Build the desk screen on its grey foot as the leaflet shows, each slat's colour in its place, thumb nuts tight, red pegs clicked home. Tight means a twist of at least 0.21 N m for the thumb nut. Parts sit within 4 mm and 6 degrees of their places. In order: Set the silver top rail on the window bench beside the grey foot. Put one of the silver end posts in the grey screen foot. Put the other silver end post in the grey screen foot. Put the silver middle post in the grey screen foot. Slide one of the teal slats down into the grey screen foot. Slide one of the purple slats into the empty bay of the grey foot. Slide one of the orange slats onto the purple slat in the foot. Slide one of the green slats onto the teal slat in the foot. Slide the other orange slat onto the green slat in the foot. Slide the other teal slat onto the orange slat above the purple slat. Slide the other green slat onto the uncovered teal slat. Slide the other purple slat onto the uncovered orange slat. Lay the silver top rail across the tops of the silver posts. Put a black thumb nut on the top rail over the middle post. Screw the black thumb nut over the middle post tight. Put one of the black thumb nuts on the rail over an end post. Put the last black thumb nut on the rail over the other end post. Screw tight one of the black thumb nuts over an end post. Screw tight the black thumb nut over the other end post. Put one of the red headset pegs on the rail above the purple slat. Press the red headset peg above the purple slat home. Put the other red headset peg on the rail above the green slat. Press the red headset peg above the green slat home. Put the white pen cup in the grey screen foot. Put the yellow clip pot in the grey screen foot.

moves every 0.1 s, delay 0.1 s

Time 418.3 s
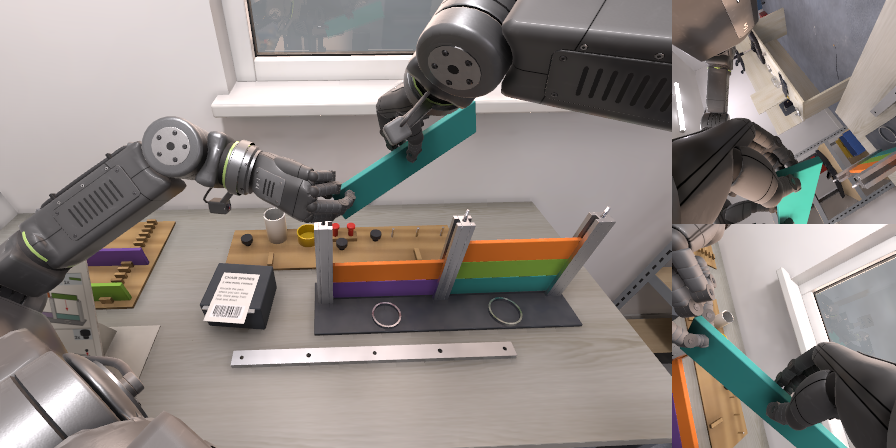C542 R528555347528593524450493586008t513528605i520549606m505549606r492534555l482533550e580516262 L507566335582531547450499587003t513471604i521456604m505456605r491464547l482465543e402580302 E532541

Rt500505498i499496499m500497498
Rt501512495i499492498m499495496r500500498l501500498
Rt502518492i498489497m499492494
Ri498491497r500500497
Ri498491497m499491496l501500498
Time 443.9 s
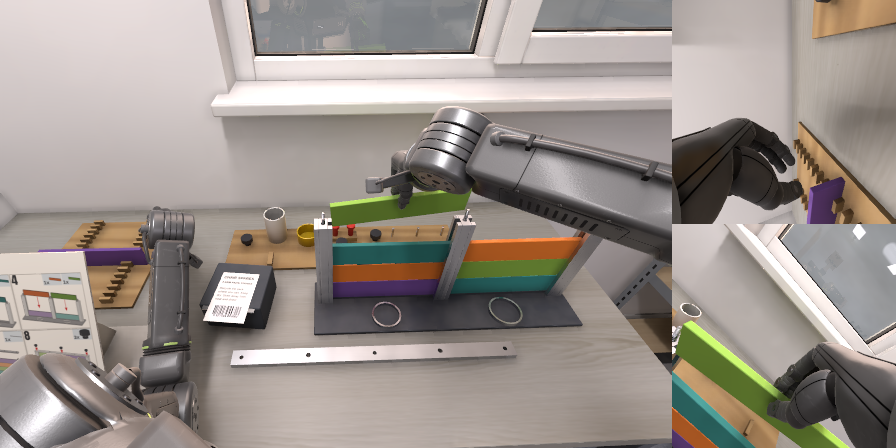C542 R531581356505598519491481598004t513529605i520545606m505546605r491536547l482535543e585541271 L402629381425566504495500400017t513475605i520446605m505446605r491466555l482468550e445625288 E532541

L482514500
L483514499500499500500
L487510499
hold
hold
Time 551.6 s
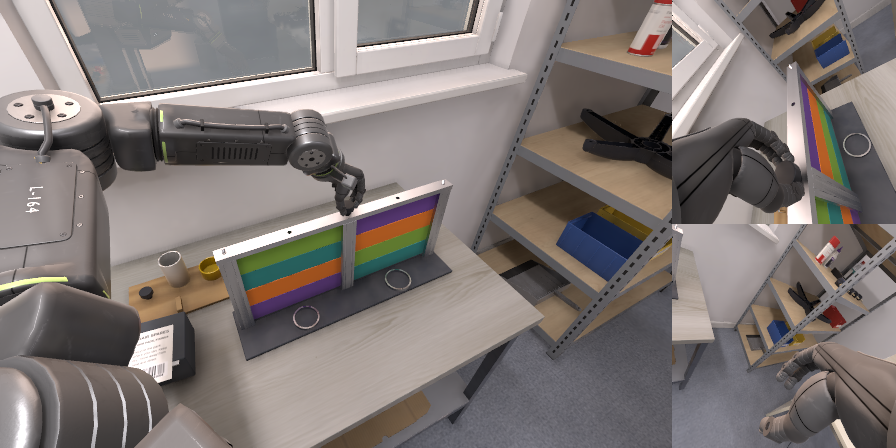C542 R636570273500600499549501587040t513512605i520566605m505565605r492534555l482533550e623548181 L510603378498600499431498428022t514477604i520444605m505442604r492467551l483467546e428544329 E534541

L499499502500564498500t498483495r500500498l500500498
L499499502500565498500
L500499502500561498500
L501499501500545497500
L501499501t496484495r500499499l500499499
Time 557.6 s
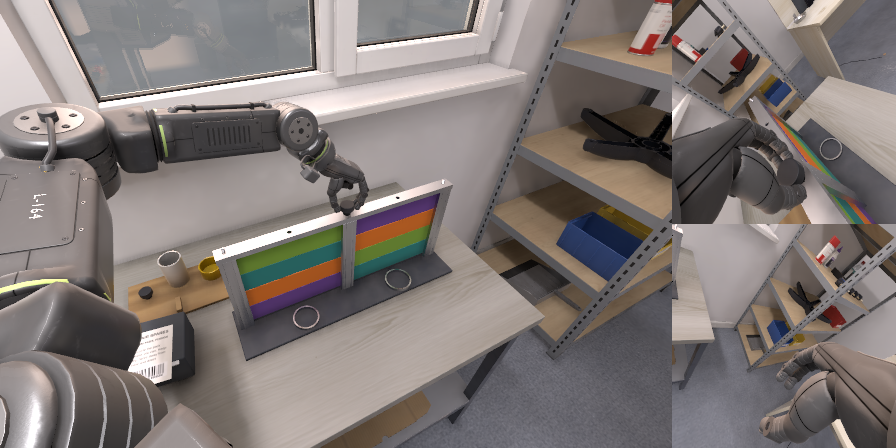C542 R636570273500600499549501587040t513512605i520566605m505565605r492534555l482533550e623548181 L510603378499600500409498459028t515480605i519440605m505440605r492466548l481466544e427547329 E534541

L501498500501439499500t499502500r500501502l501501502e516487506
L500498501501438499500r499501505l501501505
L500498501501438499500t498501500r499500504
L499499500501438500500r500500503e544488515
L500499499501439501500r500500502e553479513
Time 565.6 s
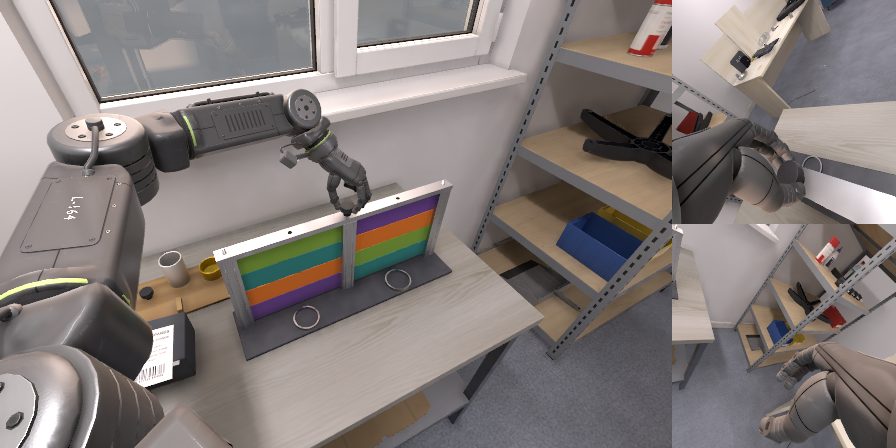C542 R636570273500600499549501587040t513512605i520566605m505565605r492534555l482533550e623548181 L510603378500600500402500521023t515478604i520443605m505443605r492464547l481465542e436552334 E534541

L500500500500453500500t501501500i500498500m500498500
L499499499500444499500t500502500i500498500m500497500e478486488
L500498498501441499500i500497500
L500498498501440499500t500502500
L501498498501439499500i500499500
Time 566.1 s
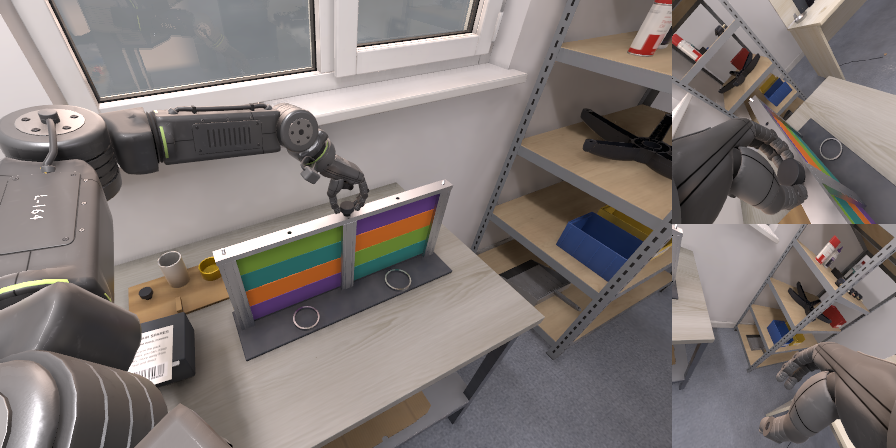C542 R636570273500600499549501587040t513512605i520566605m505565605r492534555l482533550e623548180 L510603378499600499409499459029t516481605i520440605m505439605r492465548l481466543e427547329 E534541

L501498500501439499500t499501500r500500503l501501503
L501498501501439499500t498501500r500501503
L500499501501439500500l501502503e534488513
L499499500501438500500t498501500r500502503l500500504
L499499499501438500500l500500503e552479513
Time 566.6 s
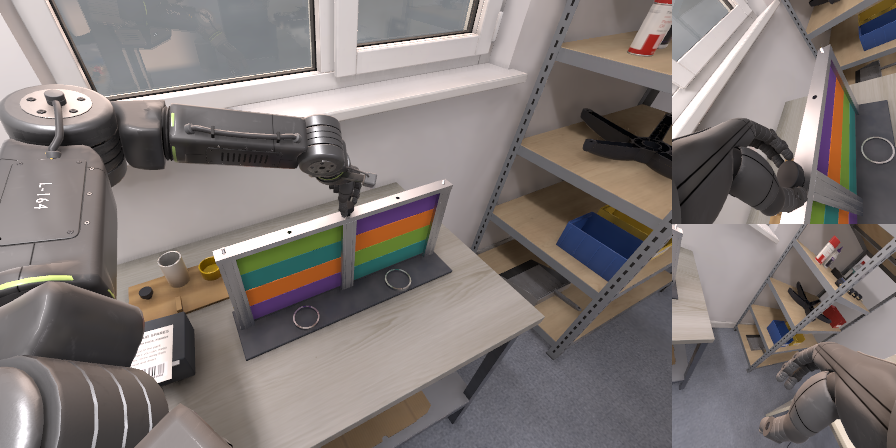C542 R636570273500600499549501587040t513512605i520566605m505565605r492534555l482533550e623548181 L510603378500600499473499404031t514483605i520439605m505439605r492466551l482467546e433542331 E534541

L499499499500442501500r500500502e557473509
L499499500500458501500r500500502l500500501
L499498500e528486502
Le513492500
Lr500499501
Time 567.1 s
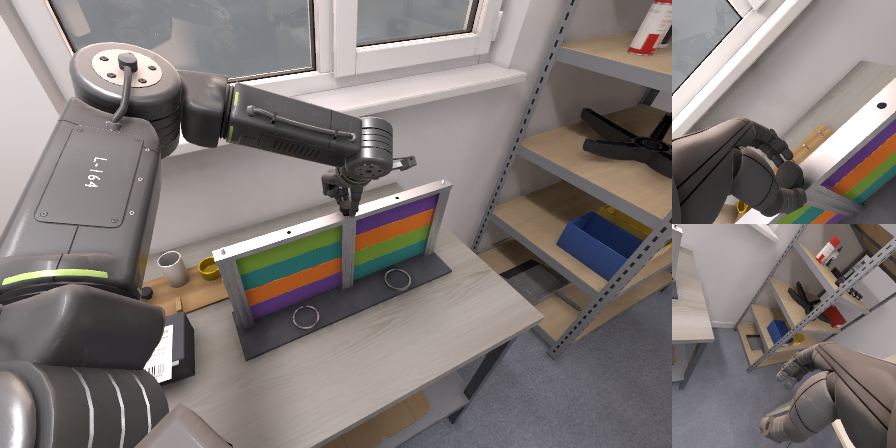C542 R636570273500600499549501587040t513512605i520566605m505565605r492534555l482533550e622548181 L510603378501600500542499409032t513483605i520439605m505439605r492467554l482467549e450534334 E534541

hold
hold
hold
L499500499500502500500t500495500i500504500m500505500
L499500499500504500500
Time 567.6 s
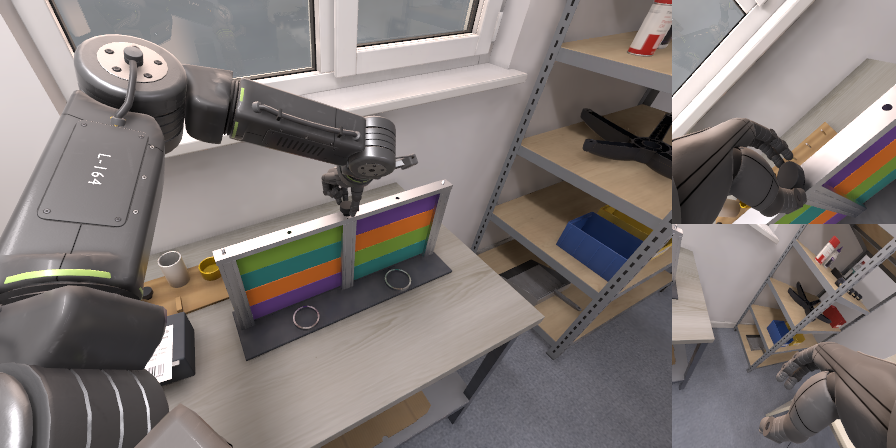C542 R636570273500600499549501587040t513512605i520566605m505565605r492534555l482533550e623548181 L510603378500600500543500410032t513483605i520439605m505439605r492466555l482467549e451533334 E534541

L499499499500508500500t500495500i500504500m500505500
L499499499500514500500t500497499i499500500m500501499
L499499499500528500500t500491497i499503499m500504498r500500499l501500499
L499500499500543500500t500484495i499506498m500507497r500500497l501500498
L499500499500555499500t500483495i499507498m500508497e451526492
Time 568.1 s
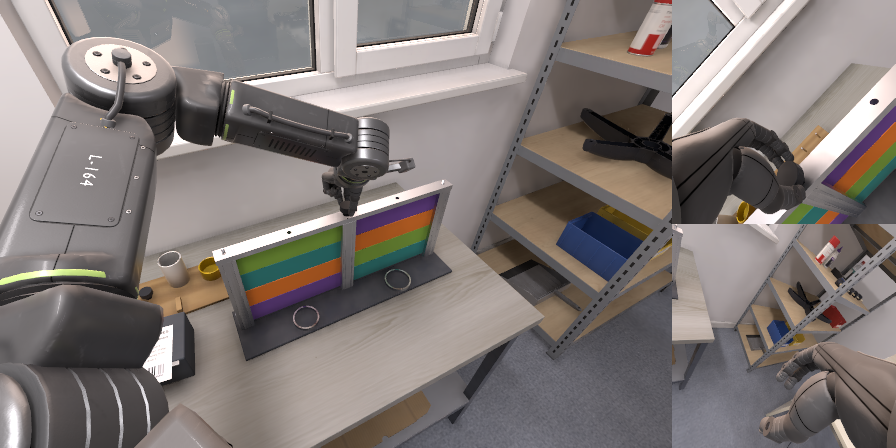C542 R636570273500600499549501587040t513512605i520566605m505565605r492534555l482533550e623548180 L510603378500600499528499404025t514479604i520442605m505442605r492466555l482467549e447534334 E534541

L498499500501560499500l501500498
L498499500501561499500m499509497r500500498l500500498
L498499500501561499500r500500498
L499499500500560499500r500500498l500500498
L498499500500560499500
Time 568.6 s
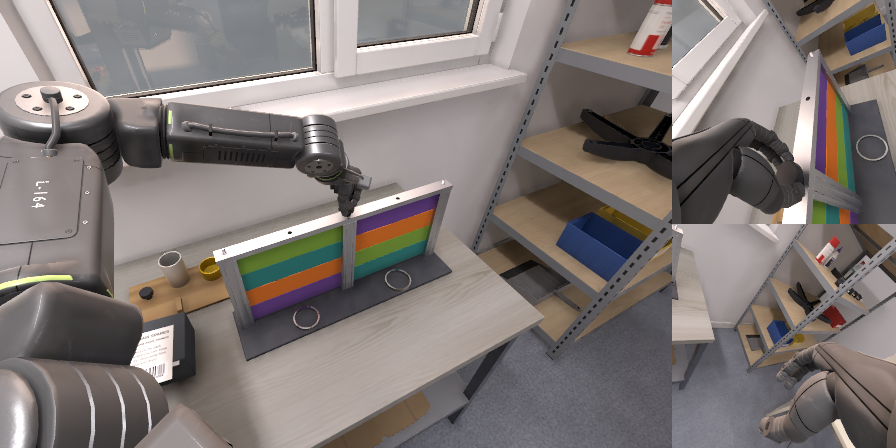C542 R636570273500600499549501587040t513512605i520566605m505565605r492534555l482533550e623548181 L510603378499600499448499414022t515478604i519443604m505443605r492466551l482467546e430543330 E534541

L498499501500560499500t498484496r500500498l500499498
L499499501500561499500
L499499501500561498500
L500499501500558498500t497485495i500507498r499499498l500499499
L500499500500542497500e526506512
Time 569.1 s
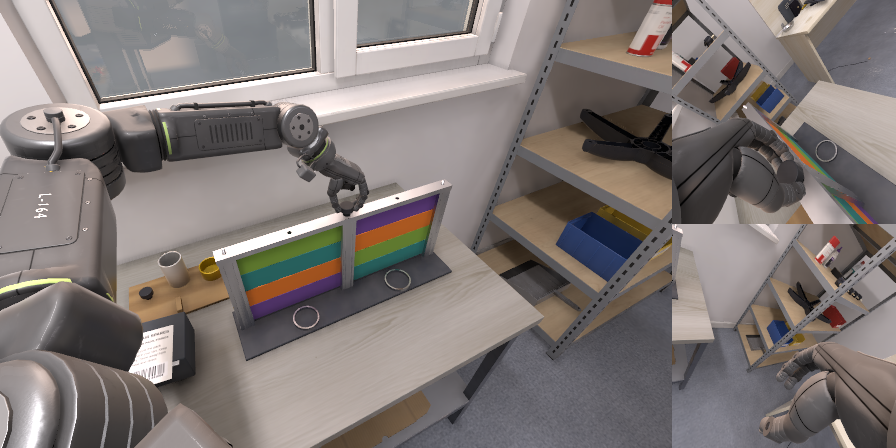C542 R636570273500600499549500587040t513512605i520566605m505565605r492534555l482533550e623548181 L510603378498600500401498484022t515477604i519443605m504443605r492466549l482466544e430548331 E534541

L501499500500523498500
Lt495485495r500499499l500499499
hold
hold
L500499500499500500500
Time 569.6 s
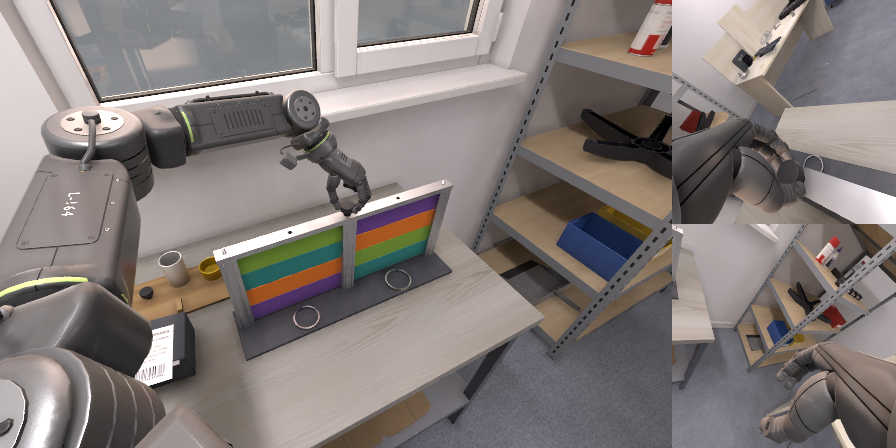C542 R636570273500600499549501587040t513512605i520566605m505565605r492534555l482533550e623548181 L510603378501600501402500521022t516478604i520443604m504443605r492465547l482465543e436550334 E534541

Lt494485496m501507498r500499500
hold
hold
L500499500500492500500t497492498i499504500m500504499
L500499500500482500500t501500500i499500500m499500500r500501500
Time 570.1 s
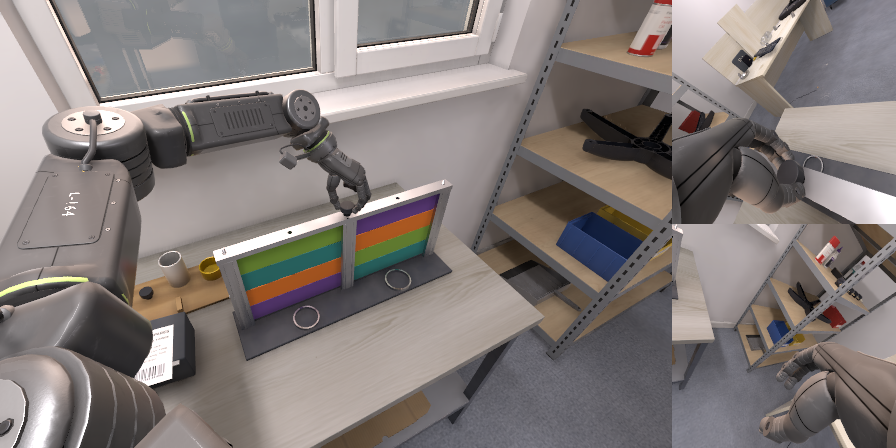C542 R636570273500600499549501587040t513512605i520566605m505565605r492534555l482533550e623548181 L510603378501600500402501521023t515478604i520443604m506443605r492464547l482465542e436550334 E534541

L500499500500465501500t501501500i500499500m499499500
L500500500500452501500t501501500i500498500m499499500
L500499499499444500500t500502500i500498500m500498500
L500499497500441499500i500498500
L501498497500441499500
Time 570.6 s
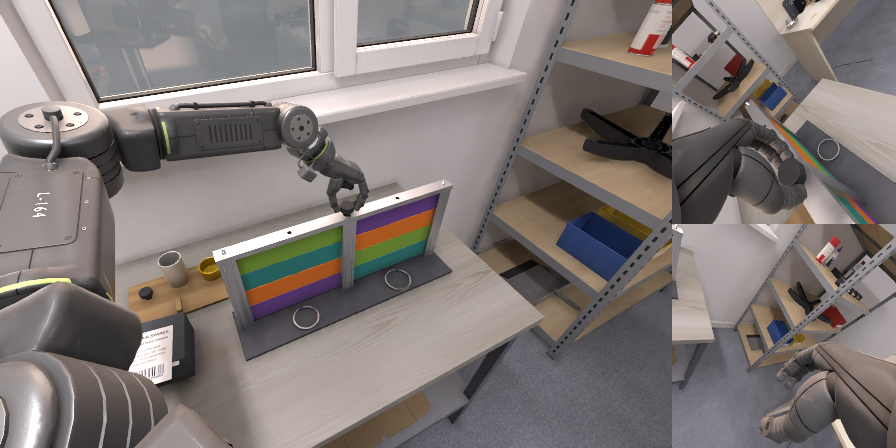C542 R636570273500600499549501587040t513512605i520566605m505565605r492534555l482533550e623548180 L510603378498600500406498465028t515481605i520440605m505441605r492465547l482465542e429547330 E534541

L501498498501440499500t500501500i500500499m500499500r500500501l500500501
L501498500501440499500t499502500i499500500m500499500r500500503l500501503
L500498501502439499500t498502500i500500501m500499500r500501503l500501502
L500498500501439499500t498501500i500499501m500499500r500501505l501502504
L500498500501439500500l500501502e543487514
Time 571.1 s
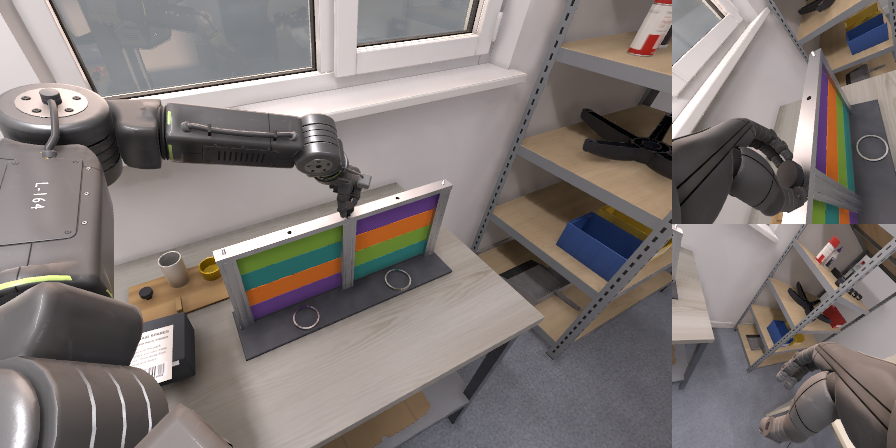C542 R636570273500600499549501587040t513512605i520566605m505565605r492534555l482533550e623548181 L510603378500600499465499406031t514483605i520439605m505439605r492466550l482466545e430542330 E534541

L500499499501439501500r500500504l501502503e553480513
L500499499500442501500l501501502e558472509
L499499499501458501500l501501502
L499498499r500500502
L498499499l500500501
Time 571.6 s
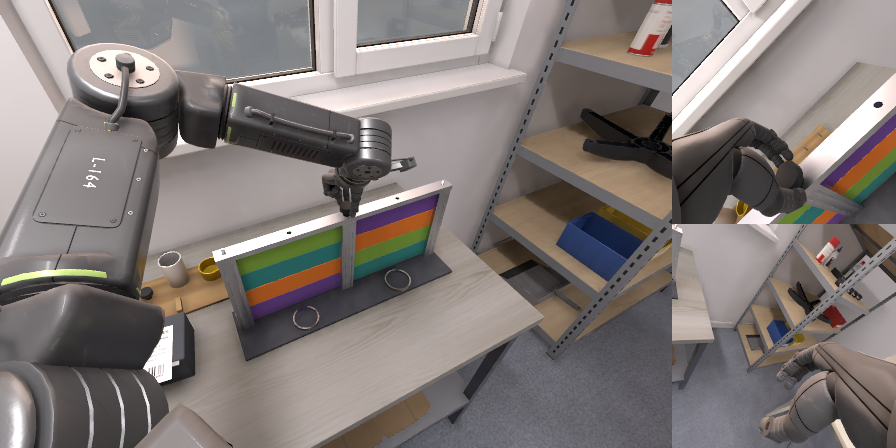C542 R636571273500600499549501587040t513512605i520566605m505565605r492534555l482533550e622548181 L510603378501600500540500408032t513483605i520439605m505439605r492466554l483468549e448535334 E534541

hold
hold
Ll500499501
L500499499500501500500t499495500i500505500m500505500e503496499
L500499499500503500500e501497499
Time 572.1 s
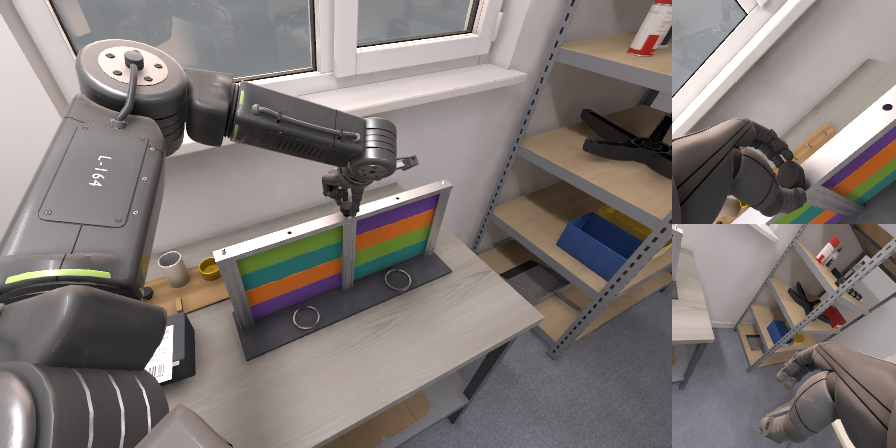C542 R636570273500600499549501587040t513512605i520566605m505565605r492534555l482533550e623548180 L510603378500600500543500410031t513483605i520439605m505439605r492466556l482467550e451534334 E534541

L499499499500506500500t500495500i500505500m500505500
L499500499500510500500t500497499i500501499m500502499r500500499
L498500499500520500500t501490498i499504499m500505498r500500498l500500498
L499500499500536500500t501484495i499507498m500508497r500500497
L499500499499550500500t501483495i499508498m500508497e456519493
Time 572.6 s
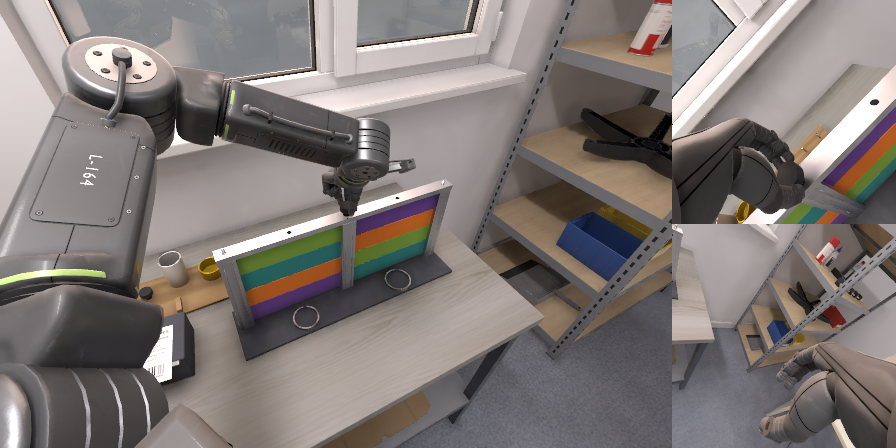C542 R636570273500600499549501587040t513512605i520566605m505565605r492534555l482533550e623548180 L510603378500600500529500404023t514478604i520443605m505442605r492466555l482467549e449533334 E534541

L499499499500558500500t499483495i499509498m500509497r500500498l501500498e451527491
L499499500500560499500r500500498
L499499500501561499500t498484495r500500498l501500498e462526489
L499499499501561499500r500500498l500500498
L499499499501561499500
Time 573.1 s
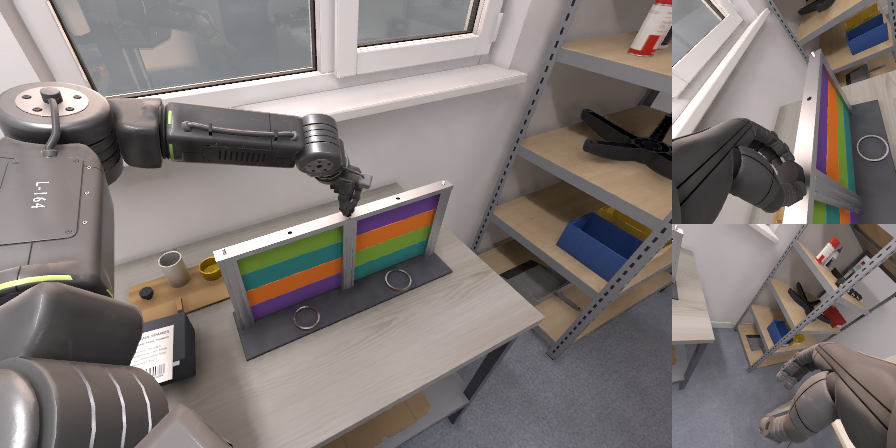C542 R636570273500600499549501587040t513512605i520566605m505565605r492534555l482533550e623548180 L510603378500600499449499414022t516478604i520444605m504444605r492466551l483467547e431542330 E534541

L499499500501561500500t494483495r500500498l500500498
L499499500500561499500
L500499500500561499500t490484495r500500498l500500498
L500499499500562499500
L501499499500552499500t486485495i499510497m501506498r499499499l500499499
